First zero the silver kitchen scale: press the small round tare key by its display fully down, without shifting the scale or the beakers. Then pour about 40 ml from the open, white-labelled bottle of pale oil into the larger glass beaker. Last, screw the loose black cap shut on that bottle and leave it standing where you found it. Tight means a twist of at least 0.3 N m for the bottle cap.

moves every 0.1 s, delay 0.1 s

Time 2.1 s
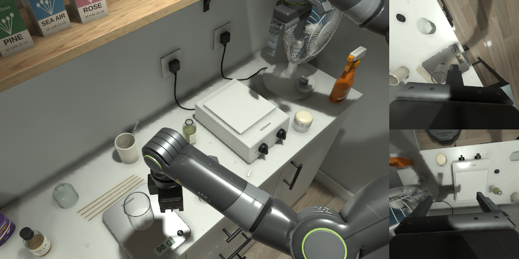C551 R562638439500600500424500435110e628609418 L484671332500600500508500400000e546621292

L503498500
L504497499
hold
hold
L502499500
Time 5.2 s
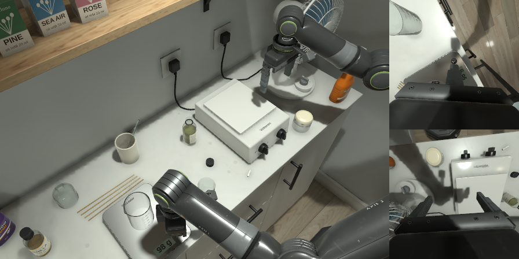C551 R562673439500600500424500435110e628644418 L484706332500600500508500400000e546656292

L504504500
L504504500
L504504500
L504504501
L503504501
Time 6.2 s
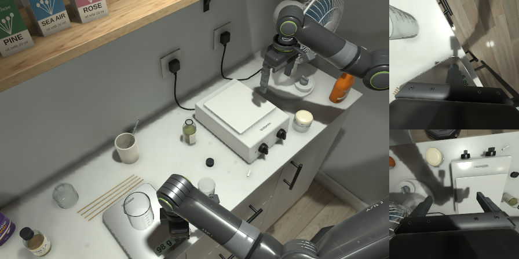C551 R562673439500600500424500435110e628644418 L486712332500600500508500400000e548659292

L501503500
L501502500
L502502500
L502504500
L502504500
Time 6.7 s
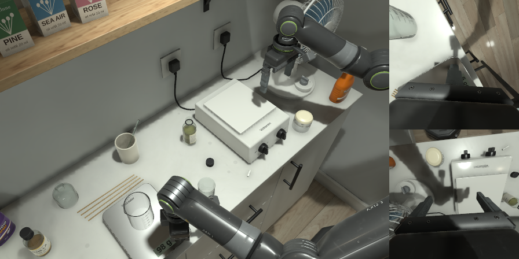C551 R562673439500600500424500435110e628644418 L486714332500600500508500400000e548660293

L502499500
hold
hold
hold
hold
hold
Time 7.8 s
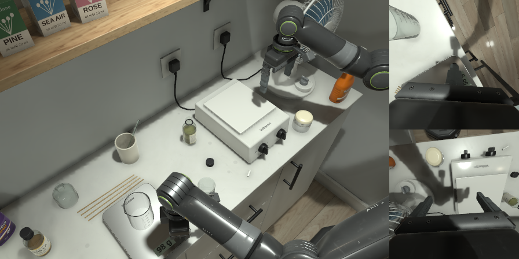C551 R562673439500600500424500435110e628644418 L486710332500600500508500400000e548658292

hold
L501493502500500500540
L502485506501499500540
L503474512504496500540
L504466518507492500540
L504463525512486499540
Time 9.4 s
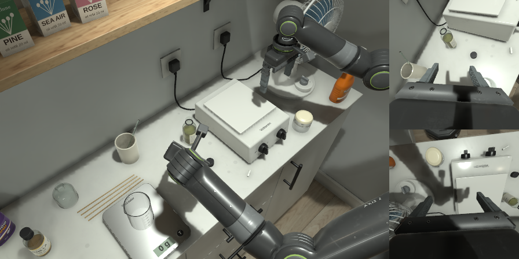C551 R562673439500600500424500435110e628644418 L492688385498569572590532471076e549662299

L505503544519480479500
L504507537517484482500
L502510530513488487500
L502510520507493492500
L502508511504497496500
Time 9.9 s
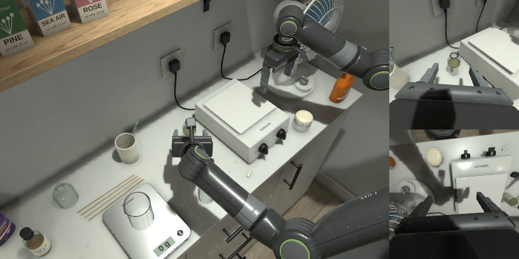C551 R562674439500600500424500435110e628644418 L493692405493547588600503506076e554671311

L501504505
L501501501500499500500
L502499500
hold
L502499500
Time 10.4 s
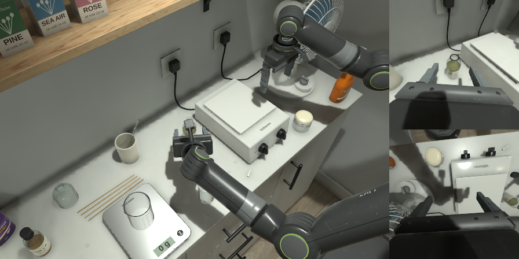C551 R562673439500600500424500435110e628644418 L493694408492546589600500508076e554672312

L501502503
L501505506
L500510512
L499515516
L500518519
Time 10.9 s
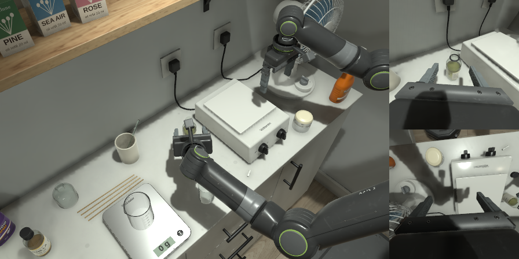C551 R562673439500600500424500435110e628644418 L492698412493545589600500508076e555672318

L500518519
L500515515500500500500
L501511510
L501506506
L501503503
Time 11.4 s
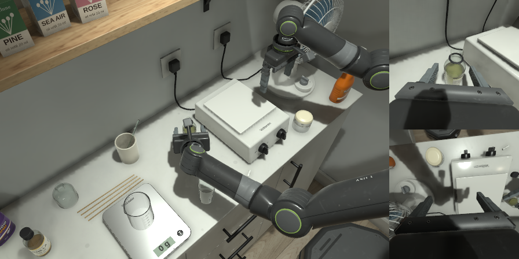C551 R562673439500600500424500435110e628644418 L492707420493545589600500508076e555672328

hold
L502499500
L502498500500500500460
L502498499500500500460
L502498499500500500460
L502499499500500501460
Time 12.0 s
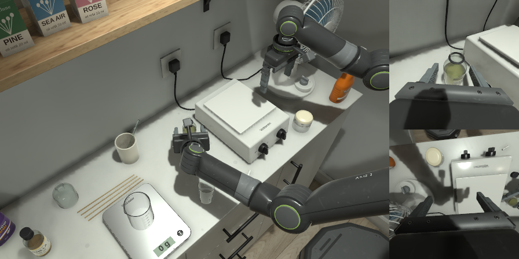C551 R562673439500600500424500435110e628644418 L492708420493545589600500508066e555672329

hold
L502498500500500500500
hold
hold
hold
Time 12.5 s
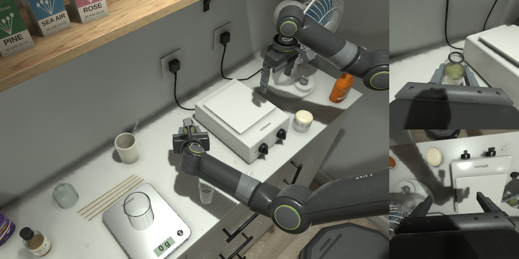C551 R562673439500600500424500435110e628644418 L491708420493545589600500508045e555672329

hold
L502494499
L502489499
L502481499
L501474497
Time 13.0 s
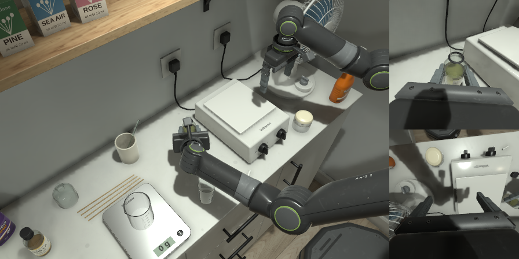C551 R562673439500600500424500435110e628644418 L491705420493545589600500508045e555671327

L498469490499499501500
L494468481498499501500
L489470469498499501500
L486473461497498502500
L483475455496497502500
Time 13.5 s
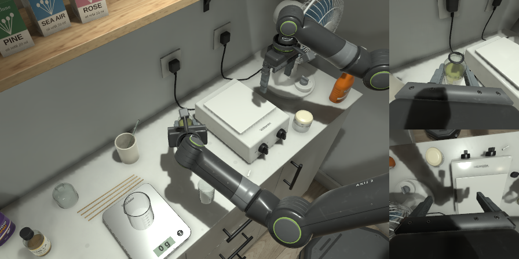C551 R562673439500600500424500435110e628644418 L488691412491548587600502510045e551668318

L482476452496497502500
L482476452496497503500
L482477452495497503500
L481480450495497503500
L480484449495497503500
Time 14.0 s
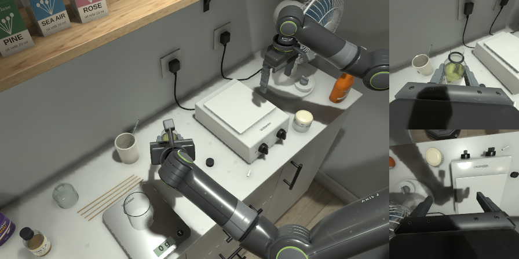C551 R562673439500600500424500435110e628644418 L477678386483554582599507515045e546658298

L480489448494496503500
L479492447494496503500
L479495446494496503500
L479496446494495504500
L480496446493495504500
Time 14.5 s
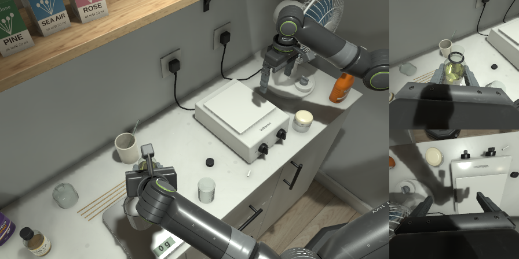C551 R562673439500600500424500435110e628644418 L463673354474562574596515521045e544642281

L480496446493495504500
L480496447493496504500
L481498450492496504500
L486502459490495504500
L492507469488494504500
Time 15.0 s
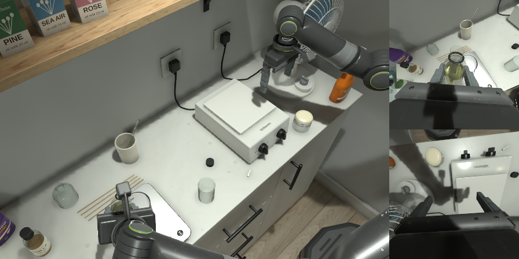C551 R562673439500600500424500435110e628644418 L451672328464568564593525526045e543635277

L498514482485494505500
L504518492482494506500
L508521499481493505500
L509521502481493505500
L508519503482494505500
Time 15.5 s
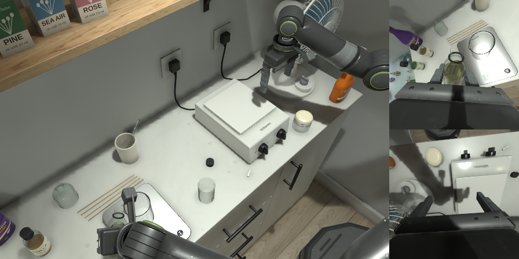C551 R562673439500600500424500435110e628644418 L450682319450580533587543526045e546639274

L507516503484495505500
L505510502489496503500
L504505500493498502500
L503502500
L503500499
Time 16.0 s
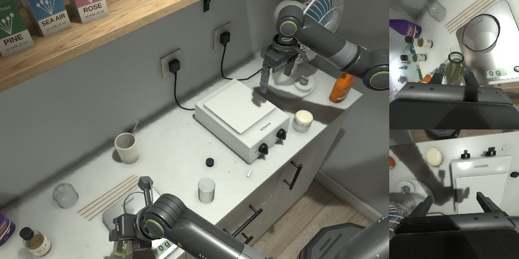C551 R562674439500600500424500435110e628644418 L452689321444582512582553522045e547646277

hold
hold
L501497503494500501500
L500496505488499502500
L500496506486499503500
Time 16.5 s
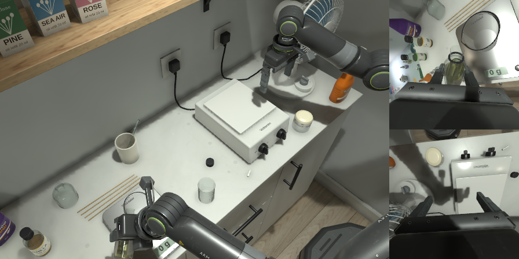C551 R562673439500600500424500435110e628644418 L452690321443582507581556518045e547648281

L501495505485500503500
L502494503486500503500
L503494502488500503500
L503496500490500502500
L502496499491500502500
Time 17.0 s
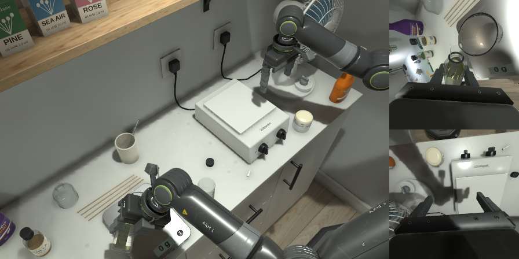C551 R562673439500600500424500435110e628644418 L452688323438577486578563503045e546653289

L502496499492500501500
L502496500493500501500
L502496499493500502500
L501496499493500502500
L501496499494500501500
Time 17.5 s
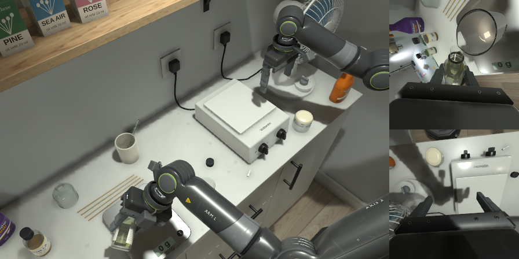C551 R562674439500600500424500435110e628644418 L452687323436573476576564495045e546655293

L502496499494500501500
L502496499495499501500
L502496500495500501500
L502496500496500501500
L502497500497500501500
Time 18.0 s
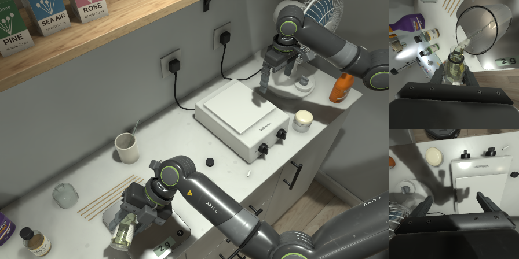C551 R562674439500600500424500435110e628644418 L452686323435569468575565487045e546658297

hold
L502498499
L502498499
hold
hold
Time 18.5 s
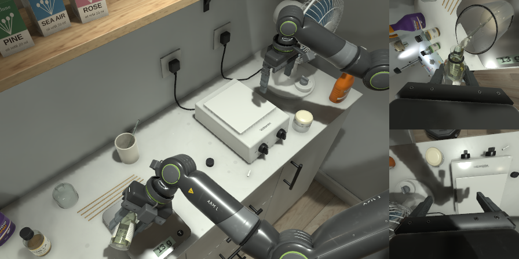C551 R562673439500600500424500435110e628644418 L452685323435568466575565486045e546658297

hold
hold
hold
hold
hold
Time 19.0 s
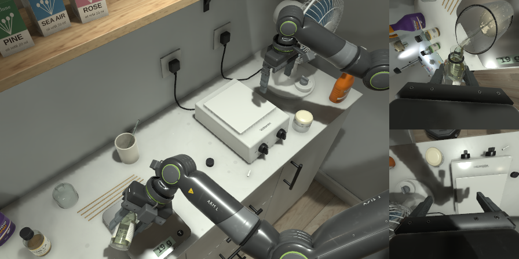C551 R562673439500600500424500435110e628644418 L452685323435568466575565486045e546658297

hold
hold
hold
hold
hold
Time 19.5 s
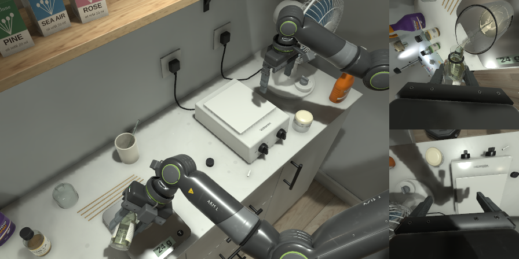C551 R562673439500600500424500435110e628644418 L452685323435568466575565486045e546658297

hold
L502498500499500501500
L502497500498500501500
L502497500498500500500
hold
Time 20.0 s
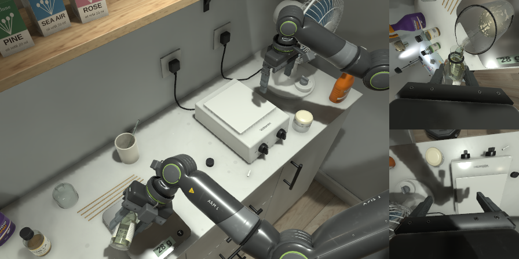C551 R562673439500600500424500435110e628644418 L452685323434567466574565485045e546658297

hold
hold
hold
hold
L502498499
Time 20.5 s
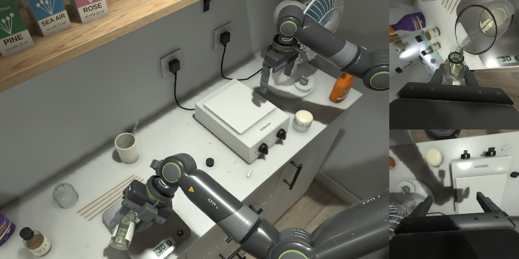C551 R562673439500600500424500435110e628644418 L452685323434567465575565484045e546658298

hold
hold
hold
hold
L501499499
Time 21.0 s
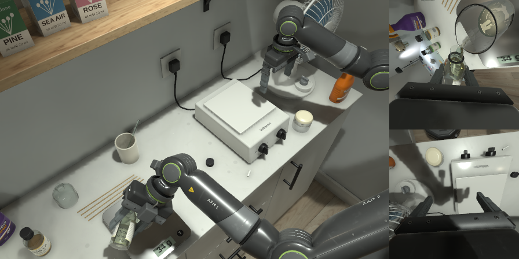C551 R562673439500600500424500435110e628644418 L452685323434567465575565484045e546658298

L502501500504500500500
L502502500508500499500
L502503500512500498500
L502503501516500498500
L502503502517500497500
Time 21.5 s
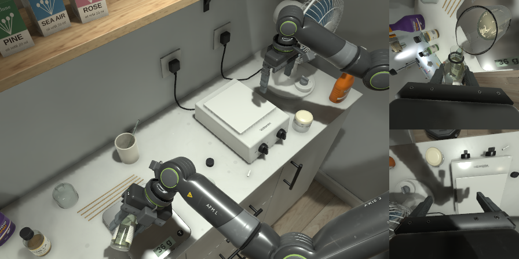C551 R562673439500600500424500435110e628644418 L452687323436572472576565492045e546656294

L502504501518500497500
L502503498518500497500
L501502496517500497500
L501500495516500497500
L502500496513501498500
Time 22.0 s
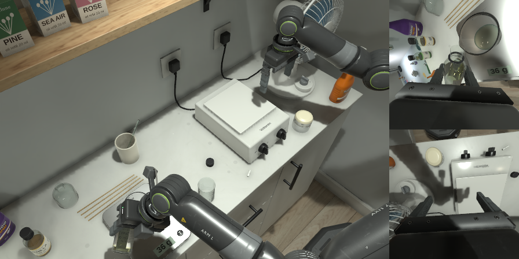C551 R562673439500600500424500435110e628644418 L451689322441581500580558514045e546649282

L502499498508501499500
hold
hold
hold
hold
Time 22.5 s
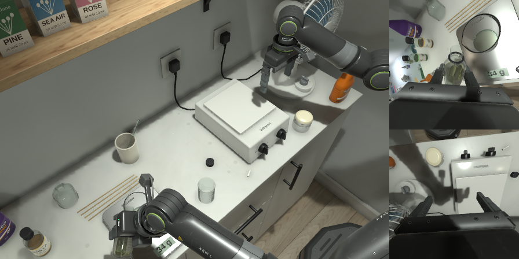C551 R562674439500600500424500435110e628644418 L451690321443582509581555519045e547647279

L501496499502500500500
L500492498506501499500
L498486497511503497500
L497481497515505496500
L496476497519507495500
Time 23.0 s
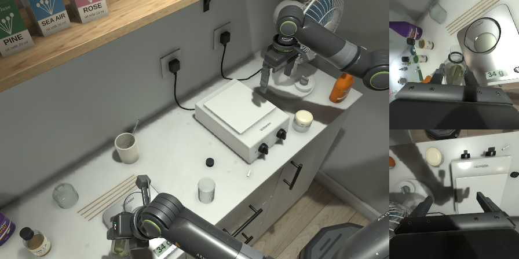C551 R562673439500600500424500435110e628644418 L450686321446582520584549523045e546641276

L496474497522507494500
L498474502522506495500
L502477509520506495500
L508483522517506495500
L515489534514506496500
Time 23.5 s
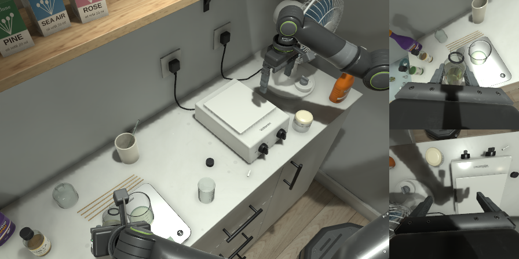C551 R562673439500600500424500435110e628644418 L448674323460572556591530528045e543635277

L521496545510505496500
L525499552508505496500
L526500556507505497500
L526501556507505497500
L526501555507504496500
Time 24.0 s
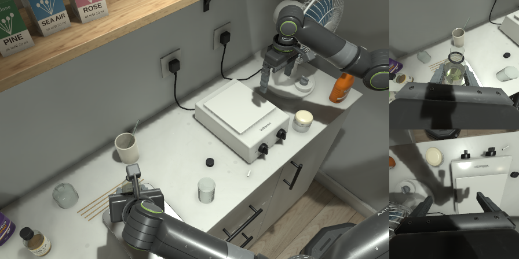C551 R562673439500600500424500435110e628644418 L460673350471564571596518523045e544643282

L526501555507504496500
L526504555507505497500
L525507554507505497500
L525511553506504497500
L524515551505503498500
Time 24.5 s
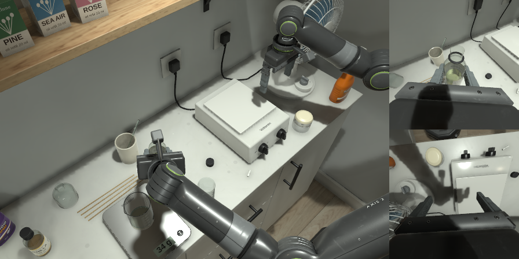C551 R562673439500600500424500435110e628644418 L473677380482556581598509516045e545656297

L524519550505503498500
L524521550505503498500
L523523549504503498500
L522523547504503498500
L519525540504502498500
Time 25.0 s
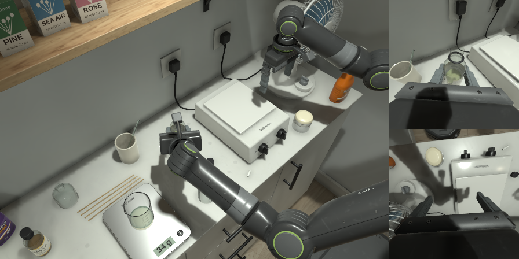C551 R562673439500600500424500435110e628644418 L486689408489549587599503511045e551668317

L515527531503502498500
L510527519
L507527509
L504522503
L502515500
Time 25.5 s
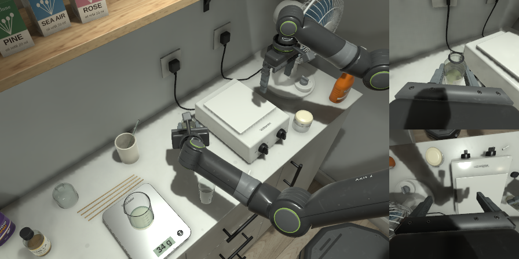C551 R562674439500600500424500435110e628644418 L491704421492546589600500508045e555671328

L502508499500500500500
L502503499
hold
hold
hold
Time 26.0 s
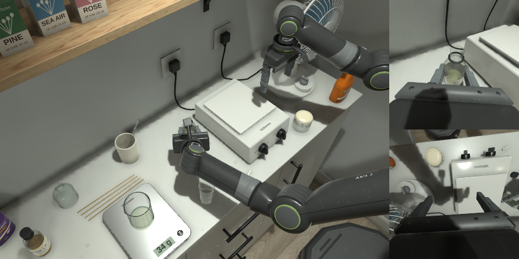C551 R562673439500600500424500435110e628644418 L491708421492545589600500508045e555671329

L502500499500500500527
hold
hold
hold
hold
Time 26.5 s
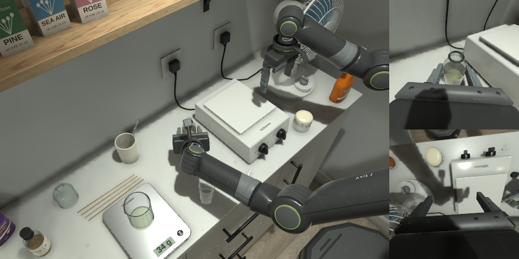C551 R562674439500600500424500435110e628644418 L491708420493545589600500508069e555672329

L502498500
L502495497
L502490493
L503482487499501501500
L505474481498503502500
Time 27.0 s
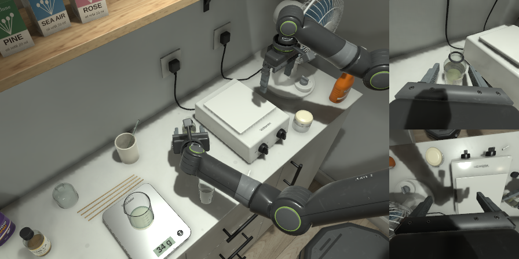C551 R562673439500600500424500435110e628644418 L491707419492546589600500508072e555672327

L508469477495508504478
L511467476490514508500
L515472477483520511500
L520481480477526514500
L522492481472529515500
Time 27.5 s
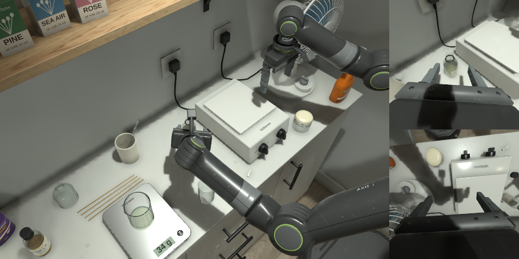C551 R562673439500600500424500435110e628644418 L495692407503559581598512488062e550667316

L523502479469528515500
L523513479467525515500
L520523479465522514500
L516529482468517512500
L511530487473511509500
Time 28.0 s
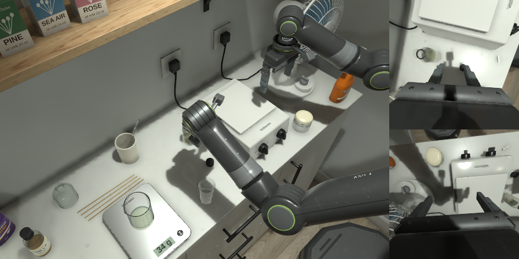C551 R562673439500600500424500435110e628644418 L506696396509595530575514435050e550666328

L507527491481507506500
L505520495489504504500
L504512497495502502500
L503504499
hold
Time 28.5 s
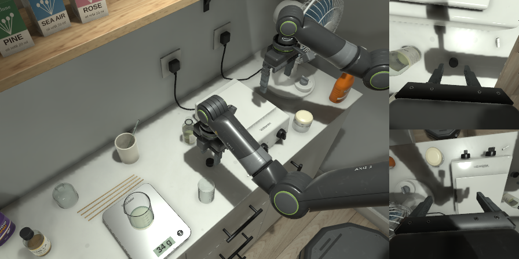C551 R562673439500600500424500435110e628644418 L509709391500600500565500424050e557671338

hold
hold
hold
L501504500
L501510500
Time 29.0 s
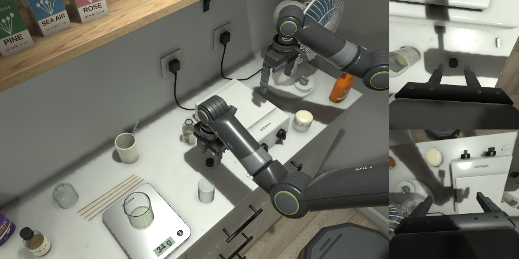C551 R562673439500600500424500435110e628644418 L509709391500600500565500424050e557671338

L501515501
L501517501
L501513500
L501507500
hold
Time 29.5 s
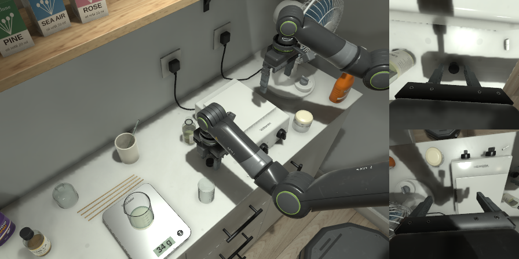C551 R562674439500600500424500435110e628644418 L508717392500600500565500424050e559673339

hold
L502499500500500500466
hold
hold
hold
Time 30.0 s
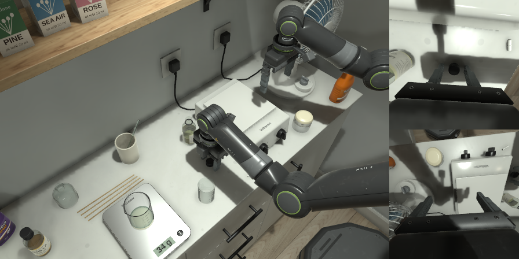C551 R562673439500600500424500435110e628644418 L508718392500600500565500424050e559673339

hold
hold
hold
hold
hold
